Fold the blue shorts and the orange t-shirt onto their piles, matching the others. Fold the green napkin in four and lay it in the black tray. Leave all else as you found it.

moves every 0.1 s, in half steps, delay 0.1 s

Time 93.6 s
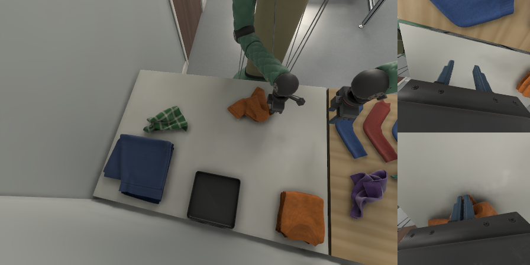C568 R559720359500600500478500402004e532704477 L605690335500600500479500402045e715579357

hold
hold
hold
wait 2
R497498503
hold
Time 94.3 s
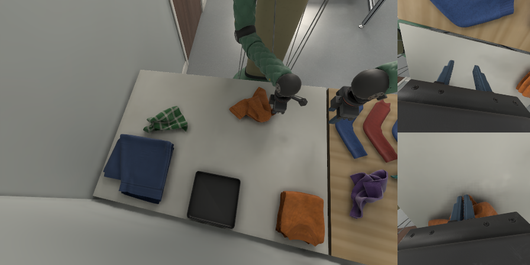C568 R560720359500600500478500402004e533704476 L605690335500600500479500402045e715579357

R497498503
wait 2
R497500501500500500510
R499500502500500500518
R499500502
R499500502500500500519
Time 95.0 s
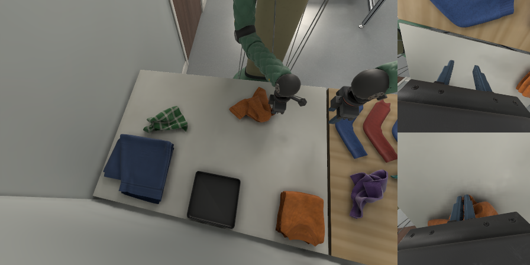C568 R560720359500600500479500402014e533704476 L605690335500600500479500402045e715579357

hold
Re491500489
R499498502e464500480
Re436500471
Re423498465
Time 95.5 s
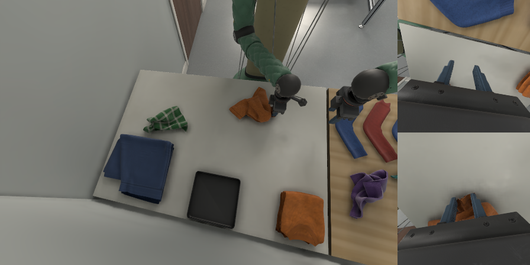C568 R560721359500600500479500402033e530704476 L605690335500600500479500402045e715579357

Re421496464
Re422492461
Re425488459
Re425486457
Re428482456
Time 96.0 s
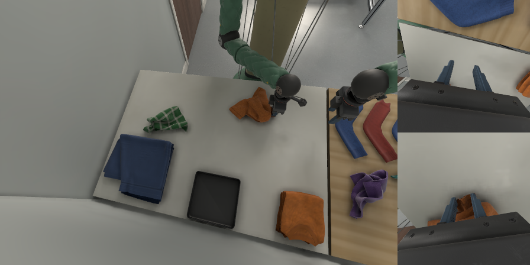C568 R560721359499600500479500402033e508703468 L605690335500600500479500402045e716579357

R499498502e430480457
Re432476455
Re432472451
Re434470452
Re438468451
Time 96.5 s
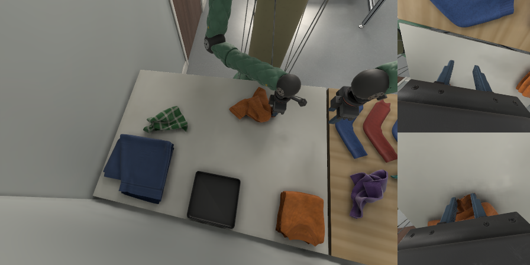C568 R560721359499600500478500402033e489698458 L605690335500600500479500402045e716579358

Re439464449
Re443462448
Re446460447
Re448456446
Re452454447
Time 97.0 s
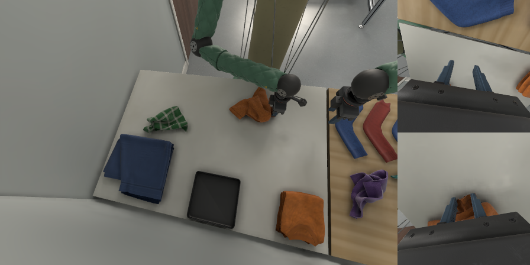C568 R560721359499600500478500402033e472688446 L605690335500600500479500402045e716579358

Re454454446
R497498501500500500511e466462456
R499498502e486482477
R499494504501498498500
R499488504501496498500
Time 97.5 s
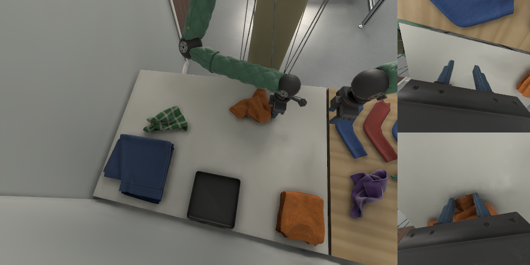C568 R560721359499600500479500402044e461679436 L605690335500600500479500402045e716579358

R499478502500494500500
R499468502500492500500
R499460502500490500500
R496456501498488499500e486474470
R495456503498484499500e479464462
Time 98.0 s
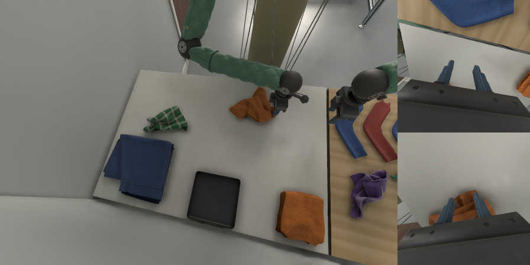C568 R560715359500600501485500401044e460677434 L605690335500600500479500402045e716579358

R493460502500482500500e481468467
R488468505502482501500
R477470505500480500500
R467476506500480500497 L494498506
R456480507501482498500 L486500510
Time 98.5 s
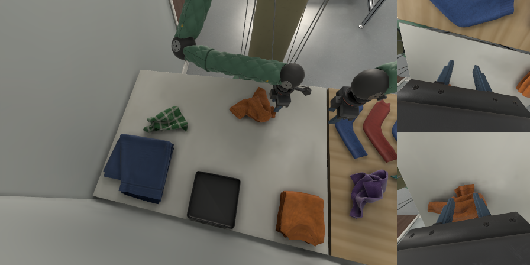C568 R557706359499600500501500400044e454670429 L605690335500600500479500402045e716579358

R443482507500482500500 L475504519
R434484508500480500500e446466512 L464506526
R434488508500480500500e446464512 L456512534
R435490507500482500500 L450516539
R441494508500482500500 L448518538
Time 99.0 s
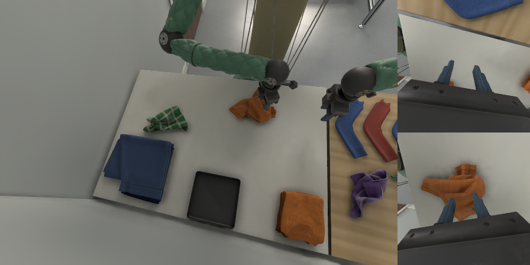C568 R545702361500600500517500401041e441662433 L600691339500600500479500402045e710581354

R445496508500482500500 L444518537e445524470
R451502508500482500497 L444520537e440526470
R449508507500480500500 L445520535e440528472
R451514508500480500500 L445520533500500500497e443530475
R453520508500482500500 L445524533e438532476
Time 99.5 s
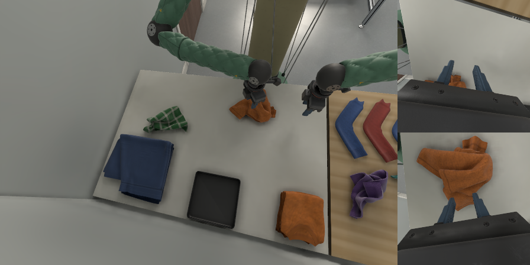C568 R529703363500600500535500406039e429655439 L584698349500600500479500402045e697587348

R456524507500484500500 L446524531499500502496e440530479
R458526506500484500500 L446526531
R465524506500484500500 L449526528
R473522506500486500500 L453524523
R482518505500490500500 L463520518500500500497
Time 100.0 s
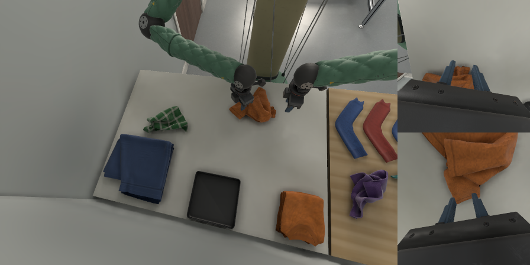C568 R518709364500600500548500412038e421651446 L571704356499600500479500402039e682595343

R486512504500494500500 L474516517
R491506503500496500500 L485506508
L495500503
L501498503
hold
